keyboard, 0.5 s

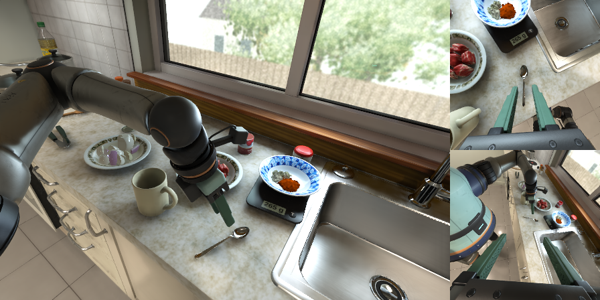R 170 96 -27, -41 66 62, 76 -13 64, 80. L 16 351 298, 32 94 15, 58 -7 -81, 30. Camera 456, 3 56 83, 100 -6 0

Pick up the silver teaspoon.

L> a5 f32 s12 i3 e5 j4
